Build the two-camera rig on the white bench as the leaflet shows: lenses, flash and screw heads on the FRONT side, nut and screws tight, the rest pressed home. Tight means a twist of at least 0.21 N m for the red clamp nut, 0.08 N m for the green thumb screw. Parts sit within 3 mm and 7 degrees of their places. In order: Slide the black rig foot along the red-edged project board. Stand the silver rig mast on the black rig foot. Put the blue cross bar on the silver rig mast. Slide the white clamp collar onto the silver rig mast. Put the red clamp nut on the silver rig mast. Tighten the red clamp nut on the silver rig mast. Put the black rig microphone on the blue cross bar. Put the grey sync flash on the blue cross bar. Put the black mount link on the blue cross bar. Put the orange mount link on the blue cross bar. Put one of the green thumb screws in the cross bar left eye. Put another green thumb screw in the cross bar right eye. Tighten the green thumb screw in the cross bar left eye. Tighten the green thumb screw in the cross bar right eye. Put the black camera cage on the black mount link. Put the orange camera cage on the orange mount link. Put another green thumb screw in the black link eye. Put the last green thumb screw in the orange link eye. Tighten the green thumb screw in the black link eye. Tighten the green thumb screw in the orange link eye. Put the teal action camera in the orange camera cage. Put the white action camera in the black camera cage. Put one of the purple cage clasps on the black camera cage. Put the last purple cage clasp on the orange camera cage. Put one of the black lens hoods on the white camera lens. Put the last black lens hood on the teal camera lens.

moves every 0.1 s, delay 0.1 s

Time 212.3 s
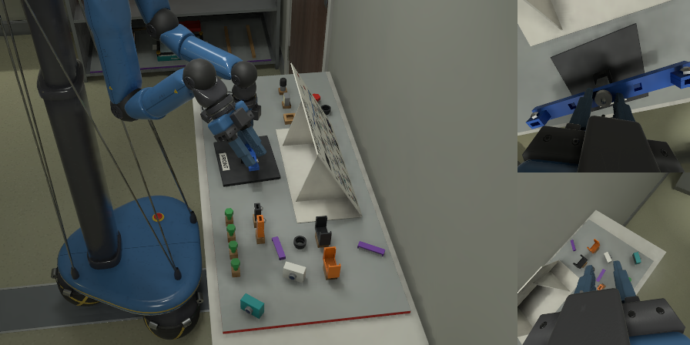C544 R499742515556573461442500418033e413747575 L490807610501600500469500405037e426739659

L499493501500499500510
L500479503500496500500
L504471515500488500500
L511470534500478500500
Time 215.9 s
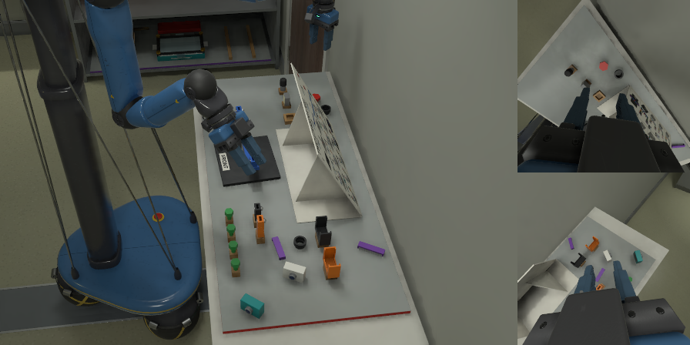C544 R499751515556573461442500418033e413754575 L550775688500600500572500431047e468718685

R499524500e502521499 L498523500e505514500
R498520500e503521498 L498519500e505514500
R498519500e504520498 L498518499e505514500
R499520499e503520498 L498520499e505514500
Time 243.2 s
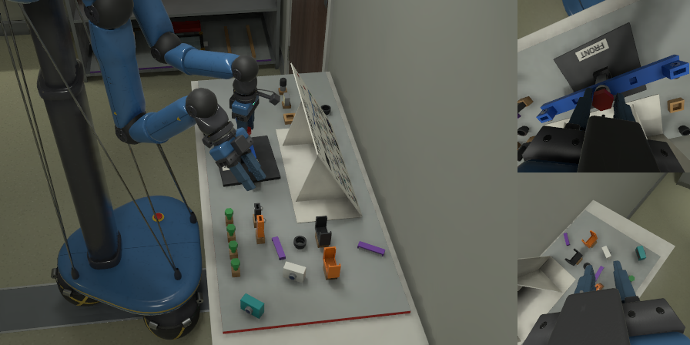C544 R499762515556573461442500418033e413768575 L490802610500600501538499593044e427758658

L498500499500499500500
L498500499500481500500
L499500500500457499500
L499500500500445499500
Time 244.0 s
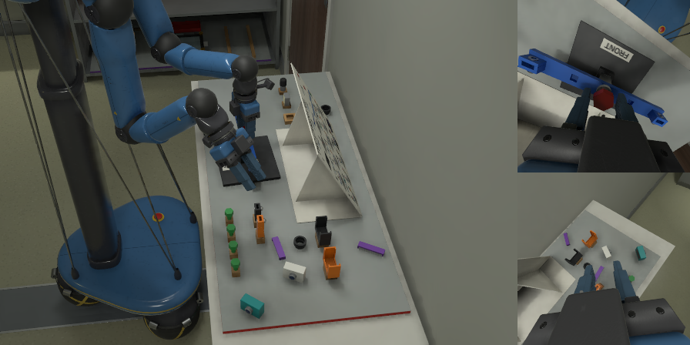C544 R499762515556573461442500418033e413768575 L491802610500600500445500583044e427758659

L499500500500443500500
L499500500500443500500
L499500500500443500500
L499500500500443500500
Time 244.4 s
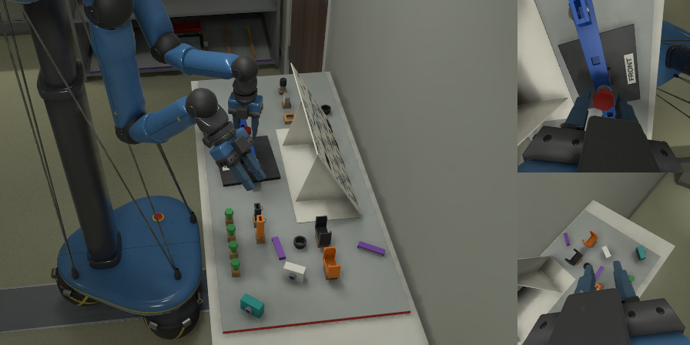C544 R499763515556573461442500418033e413768575 L491802610500600500401500511044e427758658

L499500500500443500500
L498500500500443499500
L498500500500443499500
L499500500499443500500
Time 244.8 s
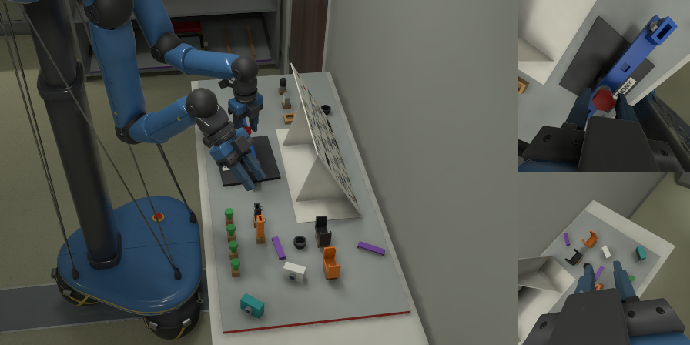C544 R499763515556573461442500418033e413768575 L490802610500600501428501431044e427758658

L499500500499443500500
L499500501500443500500
L499500500500443500500
L499500500500443500500
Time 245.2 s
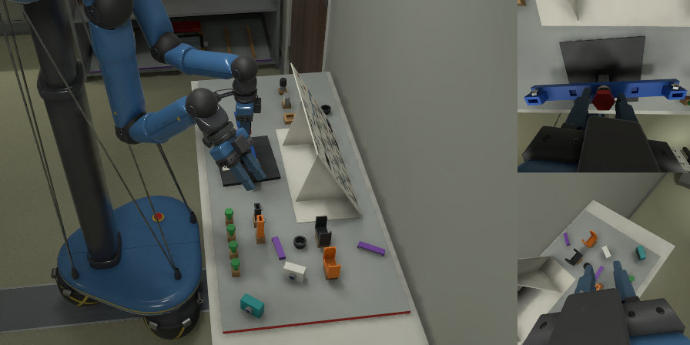C544 R499762515556573461442500418033e413768575 L490802610500600501506501400044e427758658

L499500500500443500500
L499500500499443499500
L499499500499443499500
L498500500500443500500
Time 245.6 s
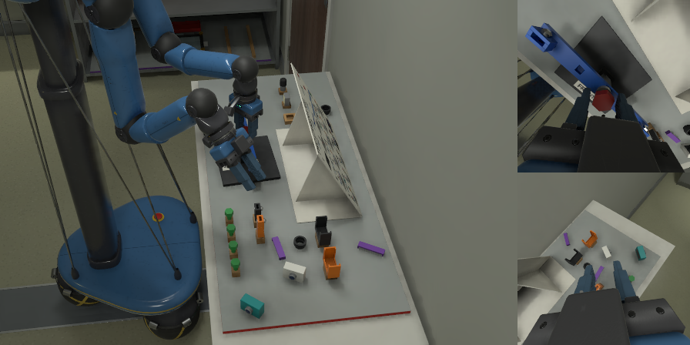C544 R499763515556573461442500418033e413768575 L491802610500600500586500450044e427758659

L499500500500445500475
L499500500500463500500
L499500500500485500500
hold
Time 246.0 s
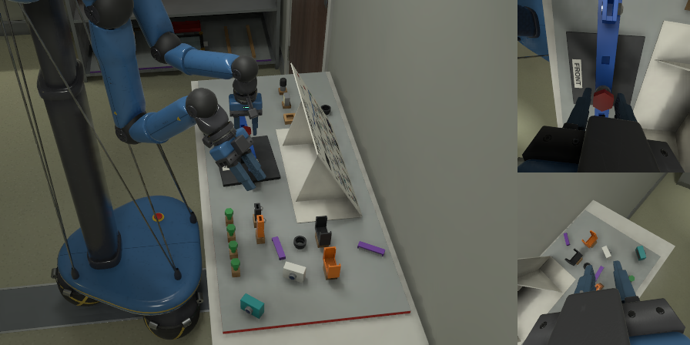C544 R499763515556573461442500418033e413768575 L491802610500600501599500511034e427758658

L499500500500502499500
L499500500500520500500
L499500500500543500500
L499500500500554500500
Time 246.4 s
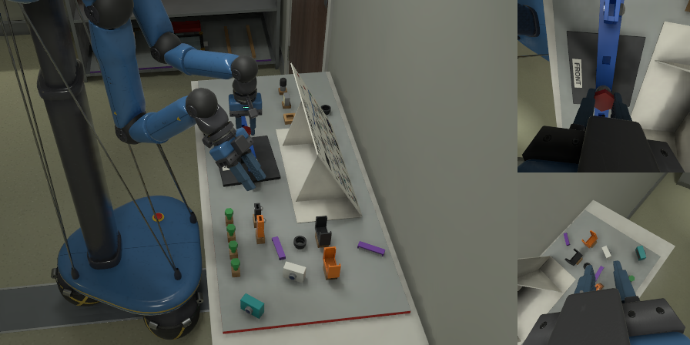C544 R499762515556573461442500418033e413768575 L490802610500600501600500501030e427758658

L499500500500556500500
L499500500500557500500
L499500500500557500500
L499500500501557500500
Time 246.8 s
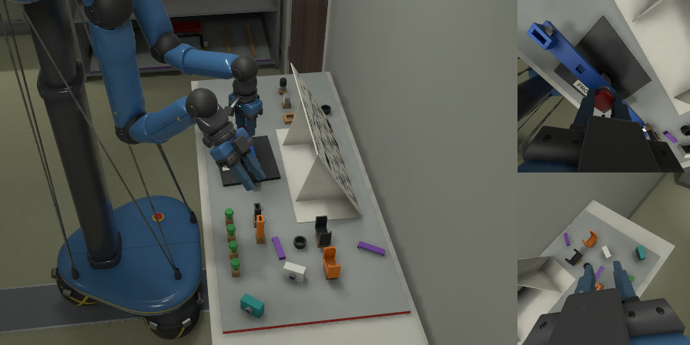C544 R499763515556573461442500418033e413768575 L490802610500600500567500426030e427758659

L499500500501557500500
L499500501501557500500
L499500501501557500500
L499500501501558500500
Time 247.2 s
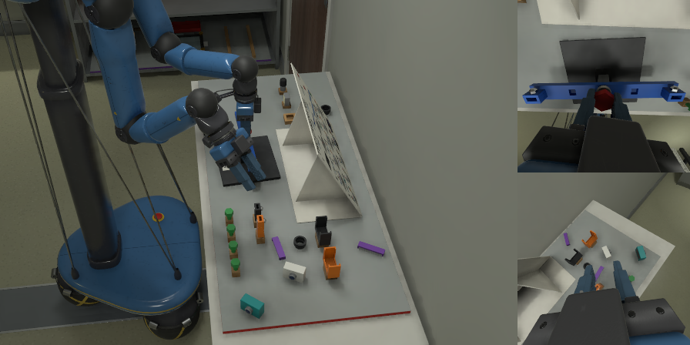C544 R499763515556573461442500418033e413768575 L490802610500600500487500401030e427758658

L499500501501557500500
L499500501501557499500
L499500501501557499500
L499500501501557499500
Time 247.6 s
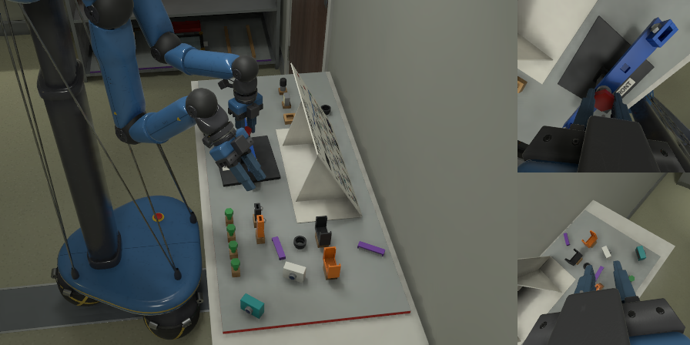C544 R499763515556573461442500418033e413768575 L490802610500600500415500447030e427758659

L499500501501557499500
L500500501501557499500
L500500500501557499500
L500500500501557499500
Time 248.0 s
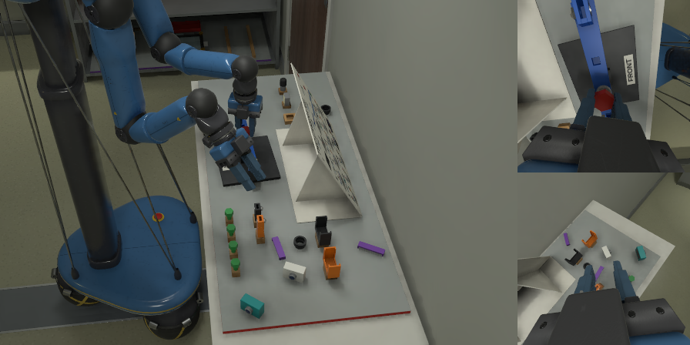C544 R499763515556573461442500418033e413768575 L490802610500600500405500530030e427758659

L499500500500557499500
L499500501500557499500
L500500500500557499500
L500500500500557499500
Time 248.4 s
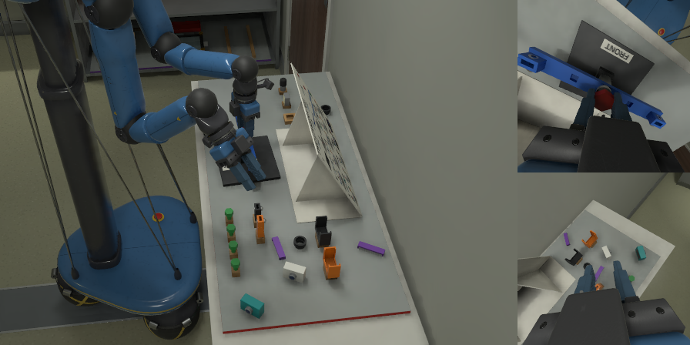C544 R499763515556573461442500418033e413768575 L490803610500600500462500592030e427758659

L500500500500556499500
L499500500500538499500
L499500500500515499500
hold
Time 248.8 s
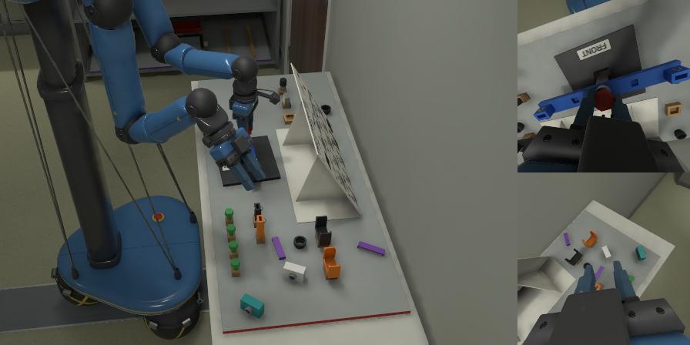C544 R499762515556573461442500418033e413768575 L490803610500600500535500594030e427758658

hold
L500500500500499500514
hold
L499500500500500499500
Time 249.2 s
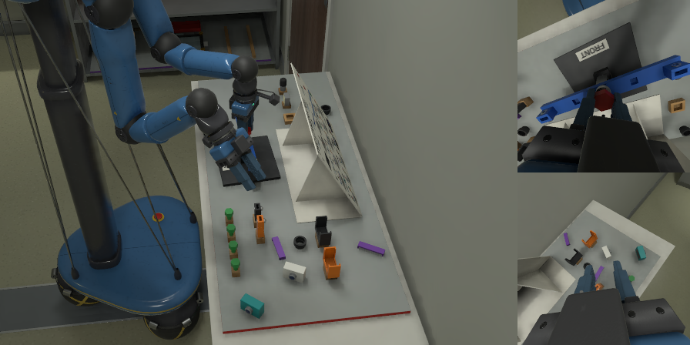C544 R499762515556573461442500418033e413768575 L490803610500600500538500593030e427758658

hold
hold
hold
L499500500500491500500
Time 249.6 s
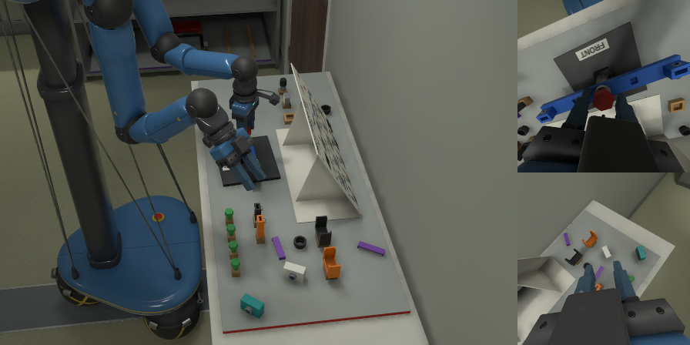C544 R499763515556573461442500418033e413768575 L490803610500600500538500593044e427758659

L499500500500469500500
L499500500500451500500
L499500500500444500500
L499500500500443500500
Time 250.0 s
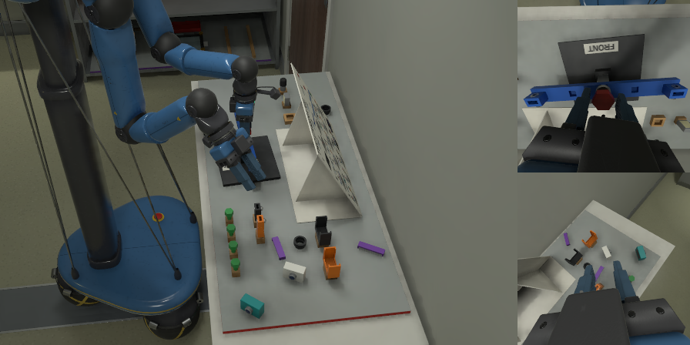C544 R499763515556573461442500418033e413768575 L490803610500600500496500600044e427758658

L499500500500443499500
L499500500500443499500
L498500500499443500500
L499500500499443500500
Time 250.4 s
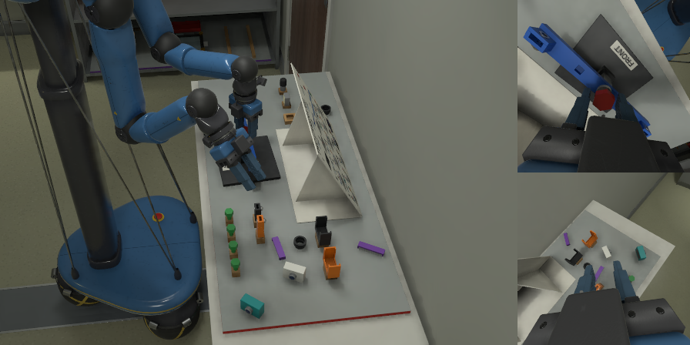C544 R499763515556573461442500418033e413768575 L491803610501600501421500561044e427758658

L499500500500443500500
L499500500500443500500
L499500500500443500500
L499500500500443500500
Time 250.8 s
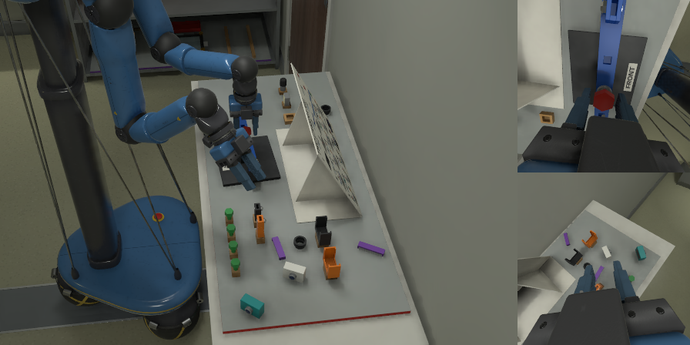C544 R499763515556573461442500418033e413768575 L491803610500600500402500479044e427758658

L499499500500443500500
L499499500500443500500
L499500500499443500500
L498500500499443499500
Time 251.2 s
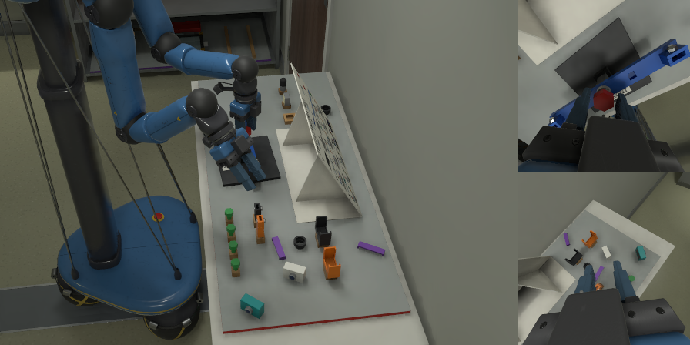C544 R499762515556573461442500418033e413768575 L491802610500600501453501411044e427758658

L498500500500443499500
L499500500500443500500
L499500500500443500500
L499500500499443500500
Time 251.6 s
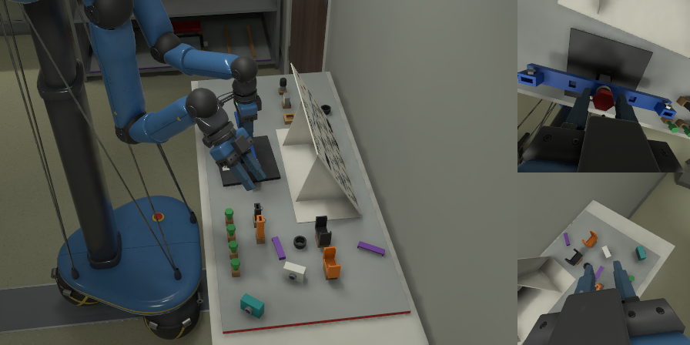C544 R499762515556573461442500418033e413768575 L490803610500600501538500407044e427758658

L499500500499443500500
L499500501500443500500
L499500500500443500500
L499500500500452499475
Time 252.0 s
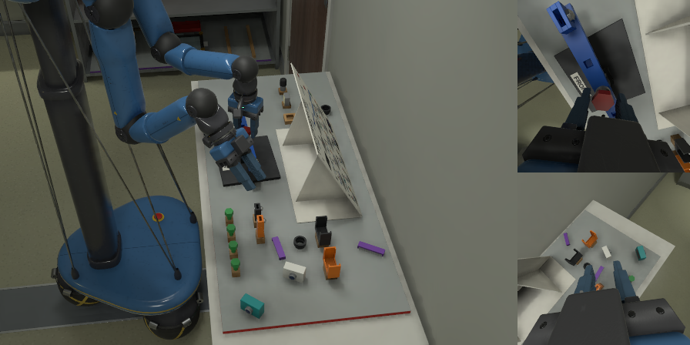C544 R499763515556573461442500418033e413768575 L491803610500600500595500470044e427758658

L499500500500474499500
hold
hold
hold
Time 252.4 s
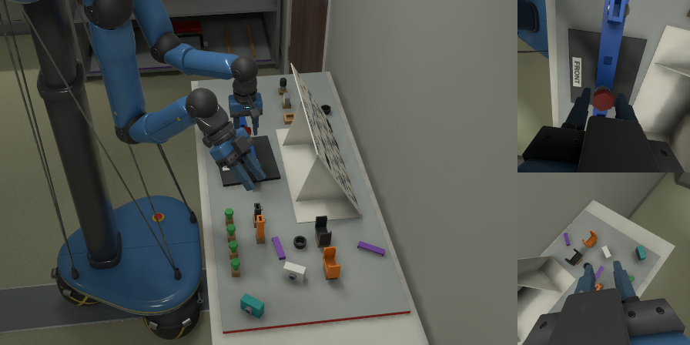C544 R499763515556573461442500418033e413768575 L491803610501600501599499514044e427758658

hold
hold
hold
L499500500500508500500
L499500500500528500500
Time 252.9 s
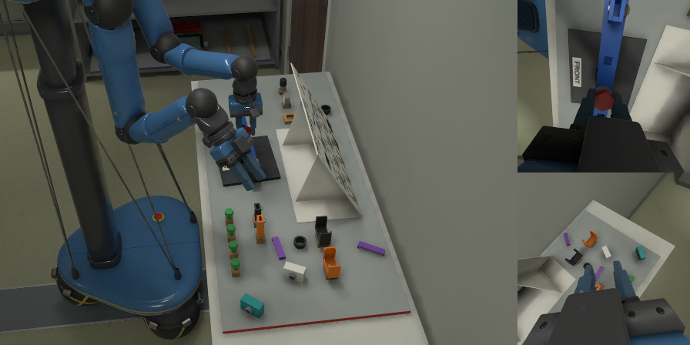C544 R499763515556573461442500418033e413768575 L491803610501600501599499514030e427758658

L499500500500545500500
L498500500500551500500
L498500500501552500500
L499500500501552501500
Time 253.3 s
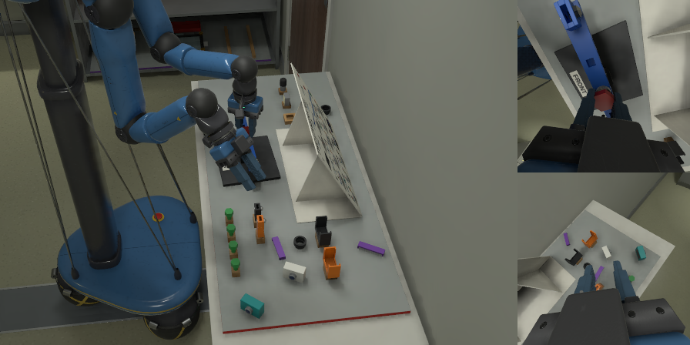C544 R499763515556573461442500418033e413768575 L490803610501600500585499448030e426759659

L499500501501552501500
L499500501501552500500
L498500501501552500500
L499500501501552500500
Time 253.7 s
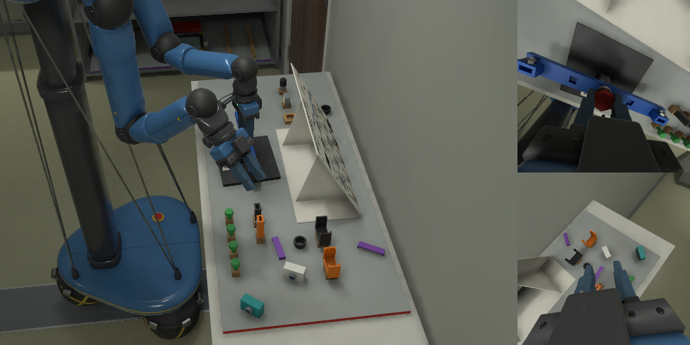C544 R499763515556573461442500418033e413768575 L491803610500600499532499405030e427758659

L499500501501552500500
L499500501502552499500
L499500501502552499500
L499500501501552499500
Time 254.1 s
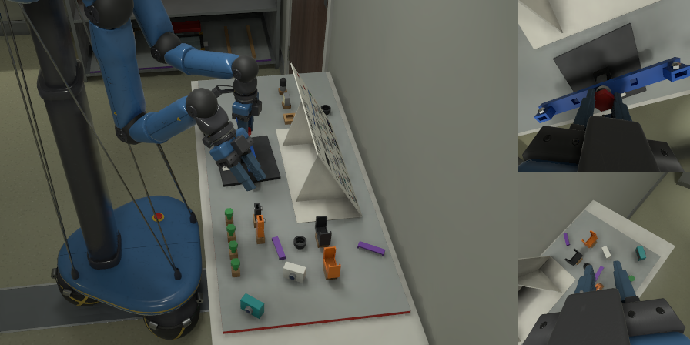C544 R499763515556573461442500418033e413768575 L490803610500600499455499411030e427758659

L500500501501552499500
L500500501501552499500
L500500501501551499500
L500500501501552499500
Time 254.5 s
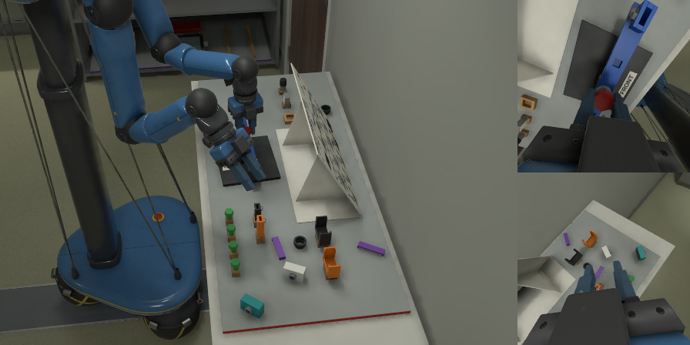C544 R499762515556573461442500418033e413768575 L490803610499600500405499470030e427758659

L500500500501552499500
L500500500501552499500
L500500500500552499500
L500500501500552499500
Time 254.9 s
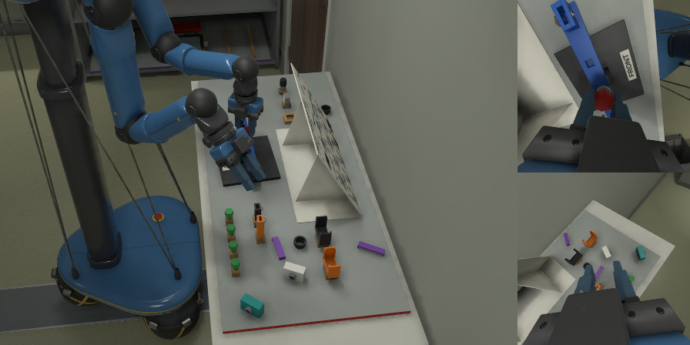C544 R499763515556573461442500418033e413768575 L490803610499600500411499546030e427758658

L499500500500552499500
L499500500500552499500
L500500500500553499500
L500500500500553499500
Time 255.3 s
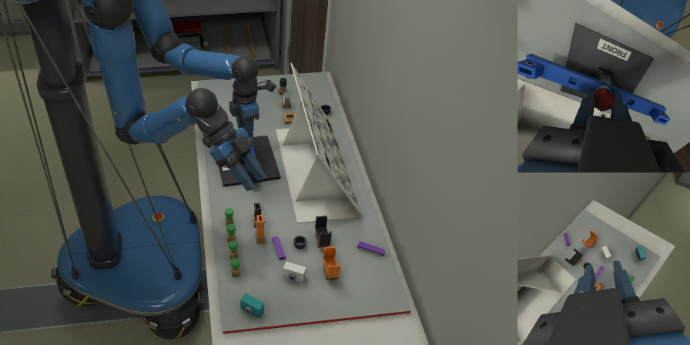C544 R499763515556573461442500418033e413768575 L490803610499600501470499596030e427758658

L500500500499544499500
L500500500499524499500
hold
L499500500500503500500
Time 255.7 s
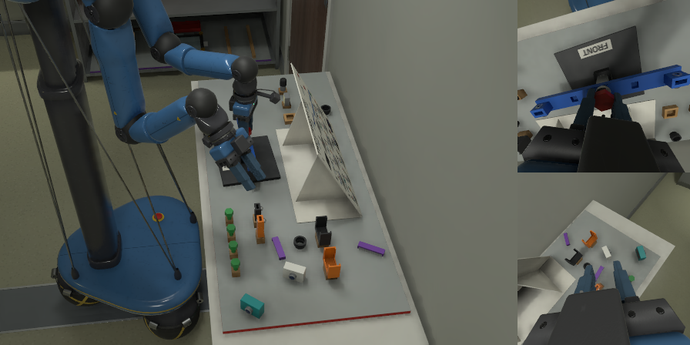C544 R499762515556573461442500418033e413768575 L490803610500600501528499596030e427758658

hold
hold
L499500500500501500510
hold
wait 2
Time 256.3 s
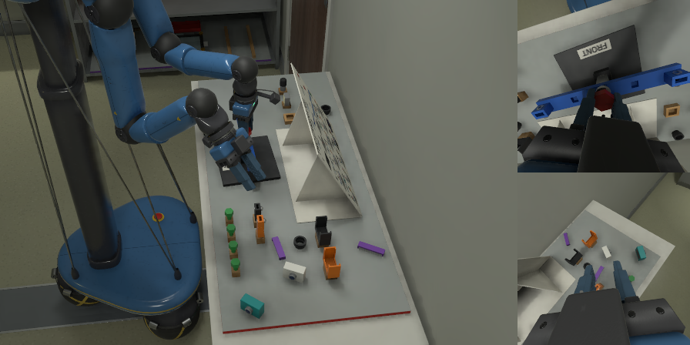C544 R499762515556573461442500418033e413768575 L490803610500600501530499595030e427758658

hold
hold
L499495500
L499483501
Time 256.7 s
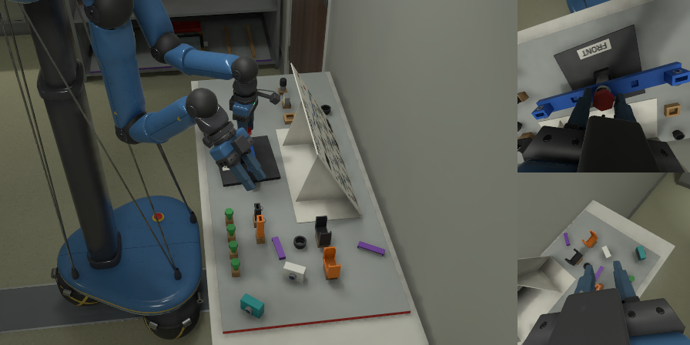C544 R499763515556573461442500418033e413768575 L490803610500600501530499595040e427758658

L501475505499496499500
L503479514499485499500
L505487522499475499500
L506493527498469498500
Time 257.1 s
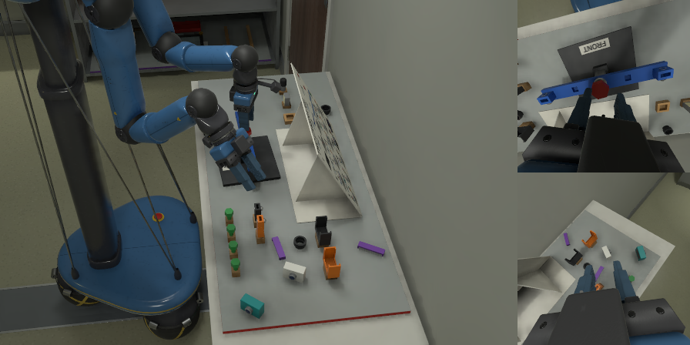C544 R499763515556573461442500418033e413768575 L491794613501600500521500598040e428758659

L507497530498466498500
L508499530498465498500
L508501530497465498500
L508502531497465498500
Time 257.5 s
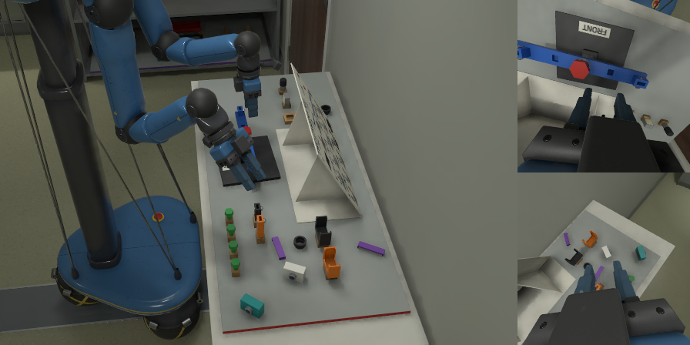C544 R499762515556573461442500418033e413768575 L495792626504600498470504595040e426760665

L507502532497465499500
L508502532497465498500
L508504532497465498500
L508504531497465498500
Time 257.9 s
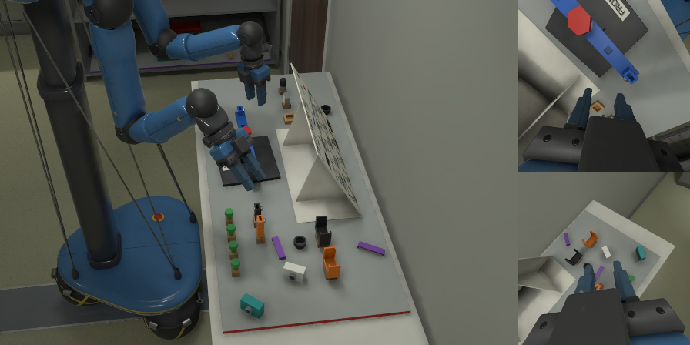C544 R499763515556573461442500418033e413768575 L499793640509600496426509566040e423763671

L507504531496466499500
L508504532496466498500
L508504532496465498500
L508505532496465498500
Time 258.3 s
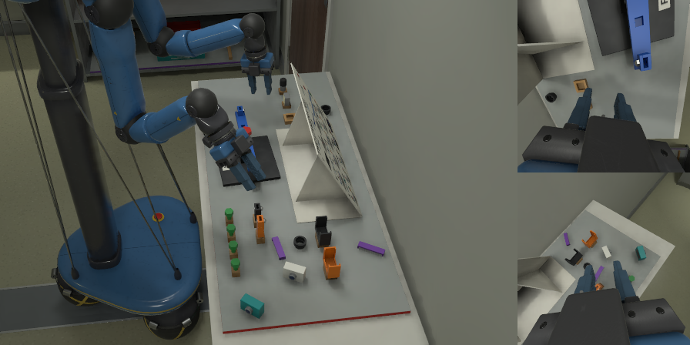C544 R499763515556573461442500418033e413768575 L503795654513599496403514518040e421764676

L508505532495465498500
L508505532495465498500
L508505532495466498500
L509506531495466497500
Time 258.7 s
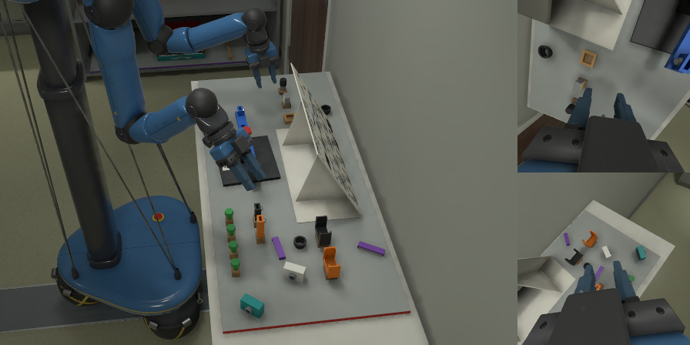C544 R499762515556573461442500418033e413768575 L507797668518598497408516464040e420764680

L508506531494465497500
L508507531494465498500
L508507531494466497500
L509507530494466497500
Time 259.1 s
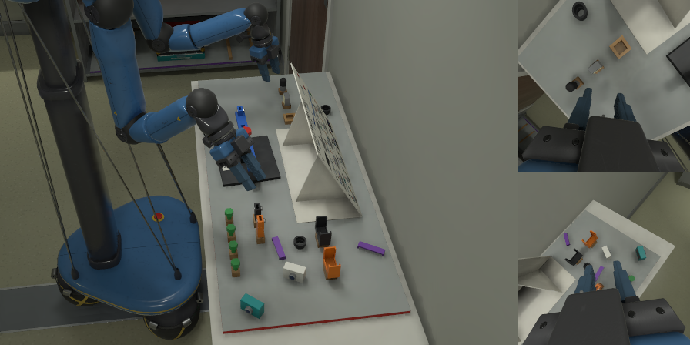C544 R499762515556573461442500418033e413768575 L511800682522597499440513421040e419764683

L508509530494466497500
L509511529493466496500
L509513525494469496500
L508514518495477497500
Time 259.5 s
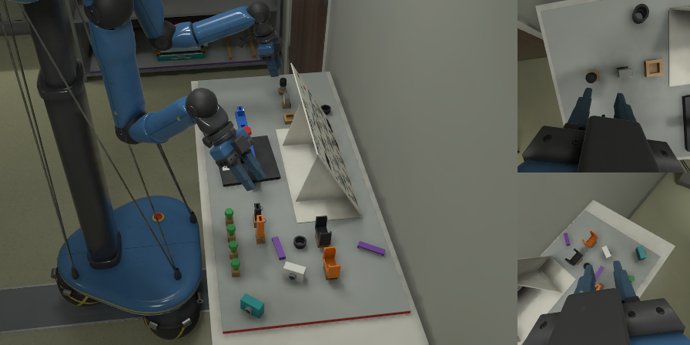C544 R499763515556573461442500418033e413768575 L516805695527596502488505401040e420764686

L505513511497485498500
L501507505
hold
L499499500500500500500
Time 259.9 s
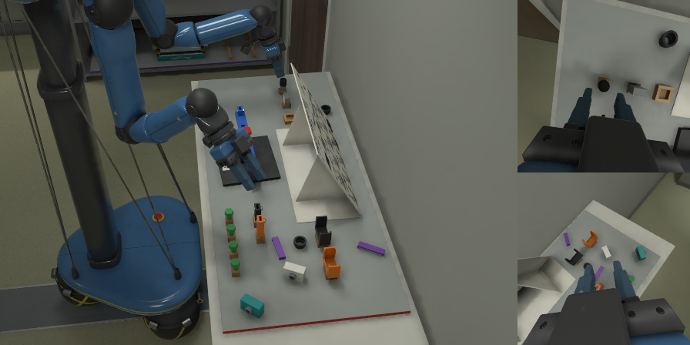C544 R499762515556573461442500418033e413768575 L519810701529596504513500401040e421764687

hold
L500503500
L503512500
L505519500
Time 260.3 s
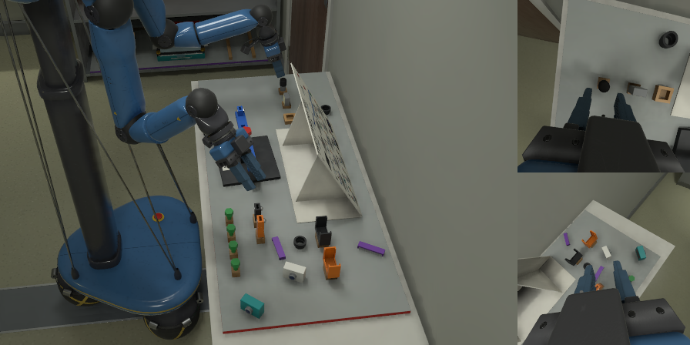C544 R499762515556573461442500418033e413768575 L519810701529596504513500401040e422764687

L505521500
L505519500
L504516500
L502511500
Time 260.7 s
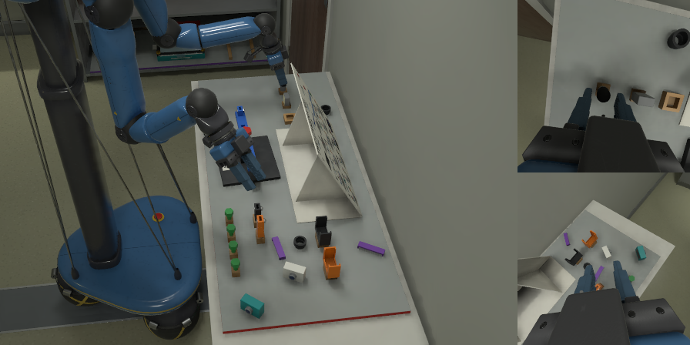C544 R499763515556573461442500418033e413768575 L522819701528596504513500401040e424763687

L500505500
hold
L499500500
L499500500499500500472
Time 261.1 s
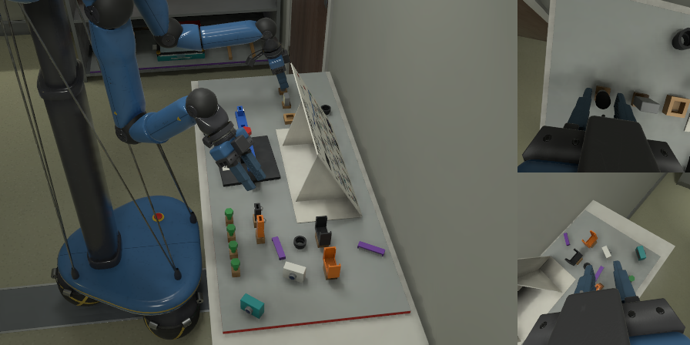C544 R499762515556573461442500418033e413768575 L522822701529596504513500401040e425763688

hold
hold
hold
hold
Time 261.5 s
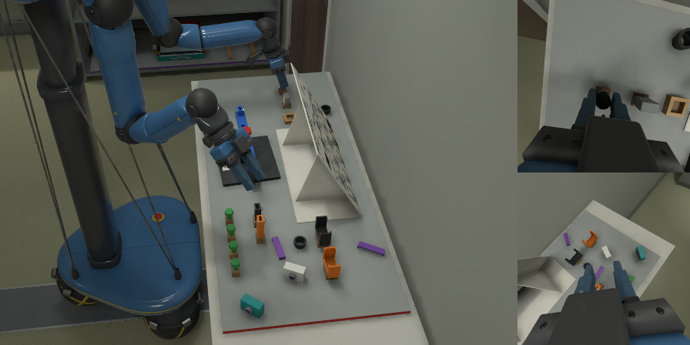C544 R499763515556573461442500418033e413768575 L522822701528596503513499401023e425763688

hold
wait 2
L499489500
L499477500
L499466500
